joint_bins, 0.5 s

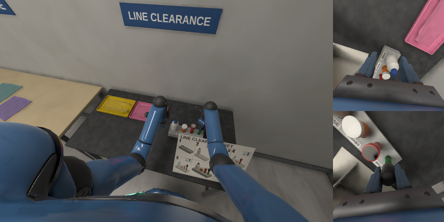R joints -11 31 67 0 -97 131, 609 -118 982, 0 0 -100, 86 -51 0, 33. L joints -8 17 100 0 -111 -67, 541 153 1049, 10 -1 -99, 96 26 10, 56. Torso joints 830. Base. Camera 104 18 1750, 60 15 -78, 24 -97 0

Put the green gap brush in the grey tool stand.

128 128 121 128 135 128 79 128 128 128 128 128 128 153 128 128 128 128
